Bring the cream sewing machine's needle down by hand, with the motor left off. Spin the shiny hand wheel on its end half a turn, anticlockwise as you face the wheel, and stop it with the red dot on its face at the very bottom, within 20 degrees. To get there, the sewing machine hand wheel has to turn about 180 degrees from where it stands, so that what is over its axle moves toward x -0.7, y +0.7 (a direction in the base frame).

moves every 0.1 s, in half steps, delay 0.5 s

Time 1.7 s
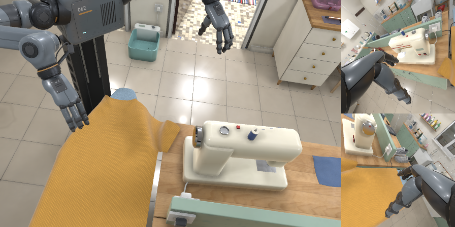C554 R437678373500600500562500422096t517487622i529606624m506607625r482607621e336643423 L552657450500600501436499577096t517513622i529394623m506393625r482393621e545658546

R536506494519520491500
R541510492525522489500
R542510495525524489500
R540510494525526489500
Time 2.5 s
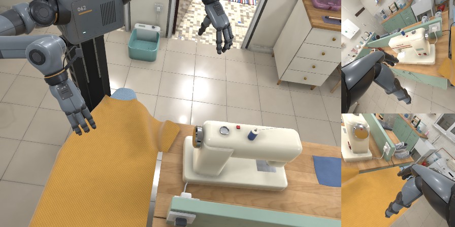C554 R445680372509598516549510414096t517487622i529606623m506607625r482607621e343654415 L552657450500600501436499577096t517513622i529394623m506393625r482393621e545658546

R540512494525526489500
R540510494525526489500
R537512495525524489500
R537512495525524487500
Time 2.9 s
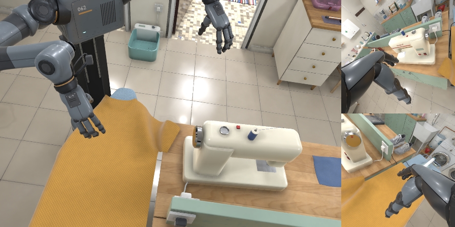C554 R454682372521593531534523409096t517487622i529606623m506607625r482607621e352661409 L552657451500600500436500577096t517513622i529394623m506393625r482393621e545658546

R537514495525526487500
R539514496525526489500
R539512496525526489500
R541512497525526489500
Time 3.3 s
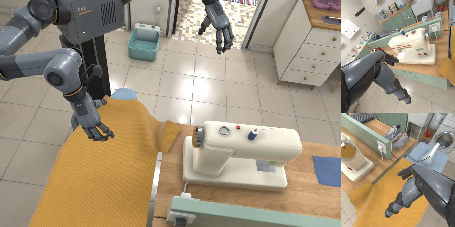C554 R463684371536583543519538410096t517487622i529606623m506607625r482607621e360666405 L552657451500600501436500577096t517513622i529394623m506393625r482393621e545658546

R538512498525524489500
R538512498525524487500
R538512498525526487500
R538514498525526489500
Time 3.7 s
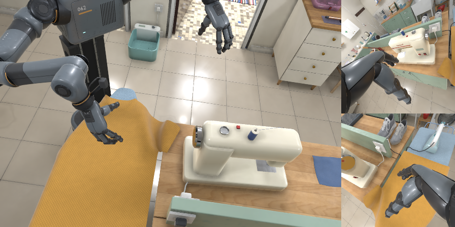C554 R472687370551570549506554416096t517487622i529606623m506607625r482607621e366670404 L552657450500600500436500577096t517513622i529394623m506393625r482393621e545658546

R538514498525526489500
R540512498525526487500
R540512498525524487500
R540510498525524489500
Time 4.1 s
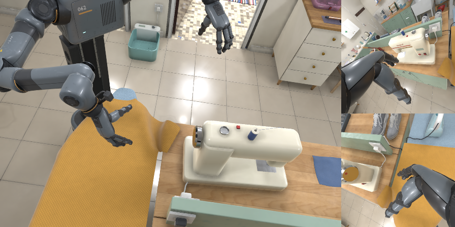C554 R481689369566556550497569428096t517487622i529606623m506607625r482607621e372674403 L552657451500600500436499577096t517513622i529394623m506393625r482393621e545658546

R539510500526526490500
R539510500526526490500e519514502
R539510500525526489500
R540508498525526489500
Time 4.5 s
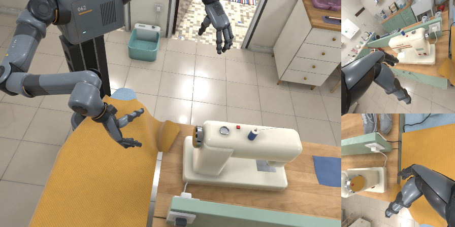C554 R490691368580540546491582443096t517487622i529606623m506607625r482607621e377679403 L552657451500600501436499577096t517513622i529394623m506393625r482393621e545658546

R541510501525526487500
R541508501525524487500
R541508501525524489500
R541506501525526489500
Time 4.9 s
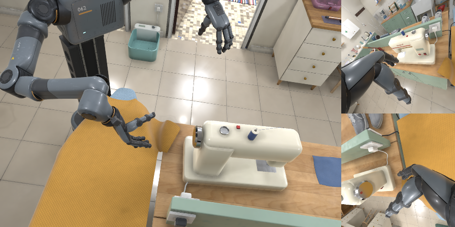C554 R499693368590525536489592462096t517487622i529606623m506607625r482607621e382682404 L552657451500600501436499577096t517513622i529394623m506393625r482393621e545658546

R543506502526526490500
R543504502525526489500
R542504504525526487500
R542504504525524489500
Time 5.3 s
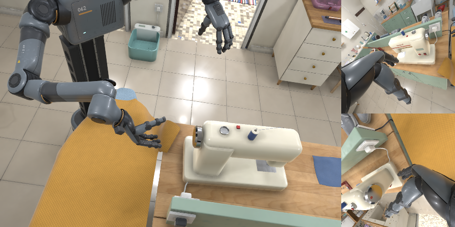C554 R508694367597511522493598482096t517487622i529606623m506607625r482607621e387687405 L552657451500600500436499577096t517513622i529394623m506393625r482393621e545658546

R539498502522522490500e555548538
R530496501518518490500e573570561
R515504500511512494500e550550549
R504504500e520518520
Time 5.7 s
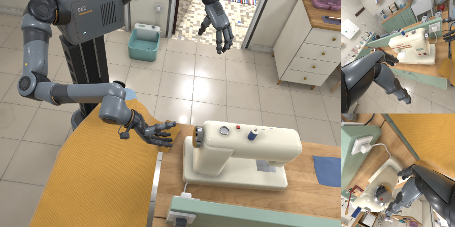C554 R518695367600501504499600501096t517487622i529606623m506607625r482607621e393690407 L552657451500600501436499577096t517513622i529394623m506393625r482393621e545658546

hold
hold
hold
hold
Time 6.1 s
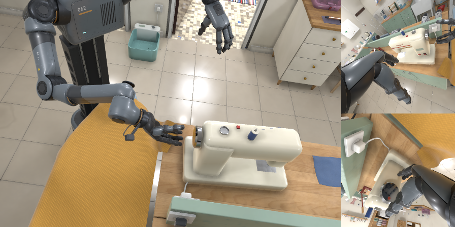C554 R525695366599494489508598516096t517487622i529606623m506607625r482607621e404700415 L552657451500600501436499577096t517513622i529394623m506393625r482393621e545658546

R502498501e513508510
Re532520527
R500498500e547526543
Re553522548
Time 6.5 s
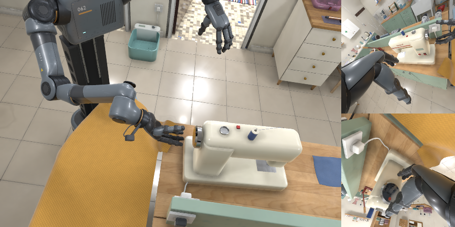C554 R525696366599494488508598516096t517487622i529606623m506607625r482607621e407702417 L552657450500600501436499577096t517513622i529394623m506393625r482393621e545658546

Re554516551
R500500500e555510549
R501498498e555502549
Rt500501501i500499501m500498500r500498500e554496546
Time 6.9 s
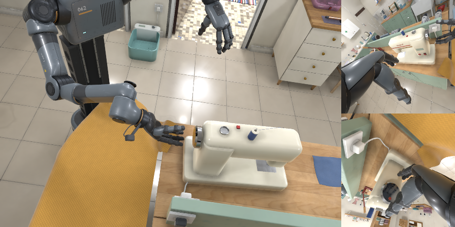C554 R525696366599494488508598517096t517487622i529606623m506607625r482607621e410704420 L552657451500600501436499577096t517513622i529394623m506393625r482393621e545658546

R518502499t500507502i499493501m500493500r501493500
R539506500t500511502i499489501m500488500r501488500e517482497
R551504499t500514501i499486501m500488500r501488500e512474483
R549504498t500513500i499489500m500488500r501488500
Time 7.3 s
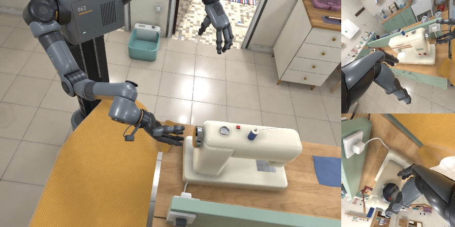C554 R525696366599494489508598517096t517487622i529606623m506607625r482607621e421708430 L552657451500600501436499577096t517513622i529394623m506393625r482393621e545658546

R538502499t500504500i500498500m500499500r500495500
R526500501t500508500i500496500m500498500r500495500
R516498503t500509501m500499500r500498500
Rt500513500i499492500m500495500r500495500
